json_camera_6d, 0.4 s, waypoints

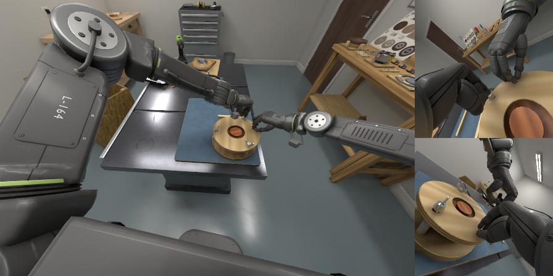R 201 -38 566, -31 37 88, -69 -72 5, 2, tips 13 34 104, 17 48 105, 3 49 105, -11 49 103, -23 51 92. L 156 -94 575, 22 51 83, -83 54 -11, 0, tips 17 -37 67, 15 -39 104, 5 -37 62, -8 -34 56, -19 -33 50. Base. Camera 518, 0 -63 -78
{"right": {"position": [0.201, -0.038, 0.566], "rotation": [-0.652, 0.589, -0.478, -0.691, -0.721, 0.055], "gripper": 0.002, "thumb": [0.013, 0.034, 0.104], "index": [0.017, 0.048, 0.105], "middle": [0.003, 0.049, 0.105], "ring": [-0.011, 0.049, 0.103], "little": [-0.023, 0.051, 0.092]}, "left": {"position": [0.156, -0.094, 0.575], "rotation": [0.504, 0.672, -0.542, -0.835, 0.540, -0.106], "gripper": 0.000, "thumb": [0.017, -0.037, 0.067], "index": [0.015, -0.039, 0.104], "middle": [0.005, -0.037, 0.062], "ring": [-0.008, -0.034, 0.056], "little": [-0.019, -0.033, 0.050]}, "base": [0.000, 0.000, 0.000]}

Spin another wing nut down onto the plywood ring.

{"right": {"position": [0.201, -0.034, 0.570], "rotation": [-0.650, 0.589, -0.479, -0.693, -0.718, 0.057], "gripper": 0.021, "thumb": [0.011, 0.014, 0.106], "index": [0.017, 0.048, 0.105], "middle": [0.004, 0.049, 0.105], "ring": [-0.011, 0.049, 0.103], "little": [-0.023, 0.051, 0.092]}, "left": {"position": [0.163, -0.083, 0.590], "rotation": [0.504, 0.672, -0.542, -0.835, 0.540, -0.107], "gripper": 0.000, "thumb": [0.017, -0.037, 0.067], "index": [0.014, -0.039, 0.105], "middle": [0.005, -0.036, 0.062], "ring": [-0.008, -0.034, 0.056], "little": [-0.018, -0.033, 0.050]}, "base": [0.000, 0.000, 0.000]}
